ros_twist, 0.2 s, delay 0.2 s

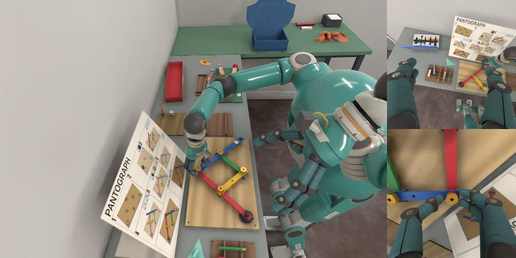R 521 63 57, -1 -2 -100, 76 65 -2, 29, tips 0 -24 146, 12 22 146, -12 22 147. L 378 376 434, 68 -2 -74, 3 -100 6, 126, tips 0 75 145, 12 -74 147, -12 -74 147. Base. Camera 505 652 809, 3 -73 -68, -100 2 -6

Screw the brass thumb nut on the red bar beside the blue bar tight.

right_twist: {linear: {x: 0.003, y: -0.004, z: 0.001}, angular: {x: 0.03, y: 0.02, z: 2.09}}
right_gripper: {position: 0.029}
right_thumb: {thumb_x: 0.000, thumb_y: 0.000, thumb_z: 0.000}
right_index: {index_x: 0.000, index_y: 0.000, index_z: 0.000}
right_middle: {middle_x: 0.000, middle_y: 0.000, middle_z: 0.000}
left_twist: {linear: {x: 0.000, y: 0.000, z: 0.000}, angular: {x: 0.00, y: 0.00, z: 0.00}}
left_gripper: {position: 0.126}
left_thumb: {thumb_x: 0.000, thumb_y: 0.000, thumb_z: 0.000}
left_index: {index_x: 0.000, index_y: 0.000, index_z: 0.000}
left_middle: {middle_x: 0.000, middle_y: 0.000, middle_z: 0.000}
cmd_vel: {linear: {x: 0.000, y: 0.000}, angular: {z: 0.00}}
